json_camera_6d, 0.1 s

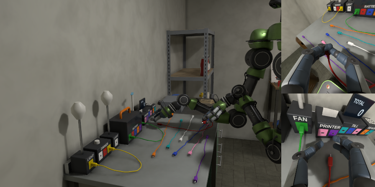R 86 158 1555, -65 37 67, 44 -53 72, 23, tips 0 -21 145, 12 20 147, -12 20 147. L 340 139 1230, -74 57 -36, -31 19 93, 0, tips 0 9 144, 12 3 142, -12 -12 147. Base. Camera 526, -4 -98 -20
{"right": {"position": [0.086, 0.158, 1.555], "rotation": [-0.620, -0.763, -0.182, 0.443, -0.531, 0.722], "gripper": 0.023, "thumb": [0.000, -0.021, 0.145], "index": [0.012, 0.020, 0.147], "middle": [-0.012, 0.020, 0.147]}, "left": {"position": [0.340, 0.139, 1.230], "rotation": [-0.604, -0.796, -0.037, -0.306, 0.189, 0.933], "gripper": 0.000, "thumb": [0.000, 0.009, 0.144], "index": [0.012, 0.003, 0.142], "middle": [-0.012, -0.012, 0.147]}, "base": [0.000, 0.000, 0.000]}

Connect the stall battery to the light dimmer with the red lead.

{"right": {"position": [0.092, 0.161, 1.554], "rotation": [-0.620, -0.764, -0.179, 0.446, -0.531, 0.720], "gripper": 0.023, "thumb": [0.000, -0.021, 0.145], "index": [0.012, 0.020, 0.147], "middle": [-0.012, 0.019, 0.147]}, "left": {"position": [0.340, 0.139, 1.230], "rotation": [-0.604, -0.796, -0.037, -0.307, 0.189, 0.933], "gripper": 0.000, "thumb": [0.000, -0.001, 0.140], "index": [0.012, 0.006, 0.140], "middle": [-0.012, 0.011, 0.135]}, "base": [0.000, 0.000, 0.000]}
